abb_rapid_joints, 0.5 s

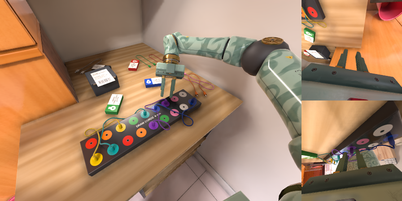R joints 112 36 -103 68 -89 132 12, 528 -205 57, -64 37 -67, -47 -88 -4, 25. L joints 114 72 -64 142 129 -120 110, 452 273 168, 50 -1 -87, 0 100 0, 26. Torso joints 152. Base. Head -20 47. Camera 233 -27 381, 64 -24 -73, -34 -94 0
T_ROB_R: MoveAbsJ [112.4,36.4,-103.3,68.2,-89.0,131.7,12.1], vmax, fine, tool0;
T_ROB_R: g_MoveTo 25.5;
T_ROB_L: MoveAbsJ [114.4,71.7,-64.0,142.4,129.4,-120.5,110.0], vmax, fine, tool0;
T_ROB_L: g_MoveTo 25.7;
Set_torso [151.5];
Set_base [0.0,0.0,0.0];
Set_head [-20.1,46.8];

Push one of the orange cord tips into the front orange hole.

T_ROB_R: MoveAbsJ [113.0,51.5,-91.6,87.0,-87.7,109.9,53.1], vmax, fine, tool0;
